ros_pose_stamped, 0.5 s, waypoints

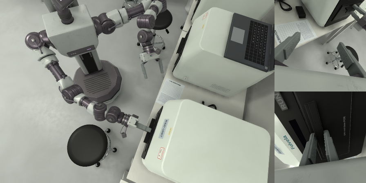R 780 213 894, 70 70 -13, -9 -9 -99, 20. L 477 370 926, 83 -5 -56, 2 -99 12, 104. Camera 820 73 1751, -31 18 -93, 39 92 4
right_pose: {position: {x: 0.7799, y: 0.2127, z: 0.8944}, orientation: {x: -0.693, y: 0.288, z: -0.254, w: 0.610}}
right_gripper: {position: 0.0201}
left_pose: {position: {x: 0.4771, y: 0.3700, z: 0.9260}, orientation: {x: 0.882, y: 0.037, z: 0.468, w: 0.048}}
left_gripper: {position: 0.1040}

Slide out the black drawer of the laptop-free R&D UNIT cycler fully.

right_pose: {position: {x: 0.6895, y: 0.1234, z: 0.8926}, orientation: {x: -0.698, y: 0.286, z: -0.255, w: 0.605}}
right_gripper: {position: 0.0004}
left_pose: {position: {x: 0.4772, y: 0.3698, z: 0.9261}, orientation: {x: 0.882, y: 0.036, z: 0.468, w: 0.048}}
